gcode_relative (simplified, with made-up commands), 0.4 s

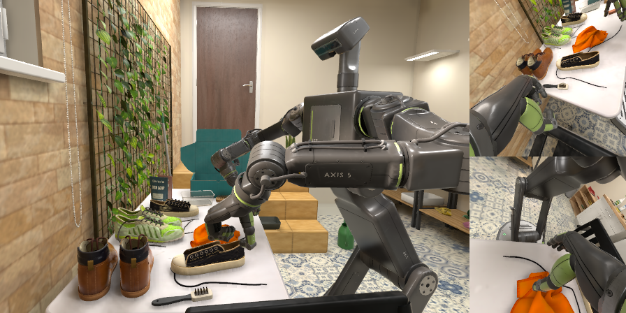R 277 -246 105, 0 0 -100, -70 71 0, 90, tips 15 -5 124, 21 99 126, 4 101 125, -13 101 122, -28 101 104. L 472 257 199, -14 -10 -98, -57 82 0, 16, tips 17 -25 107, 17 -69 108, 6 -44 74, -10 -40 66, -22 -39 60. Base. Camera 643 811 467, -29 -95 -13, -96 29 2

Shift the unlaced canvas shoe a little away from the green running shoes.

T1 G91 G1 X61.6 Y57.1 Z34.1 A-0.1 B0.0 C-12.2 S88.7
T1 M100 (thumb) 0.0 -1.5 0.2
T1 M100 (index) 0.0 -2.2 0.1
T1 M100 (middle) 0.0 -3.1 0.0
T2 G91 G1 X-0.2 Y0.4 Z0.0 A0.0 B0.0 C0.0 S15.8
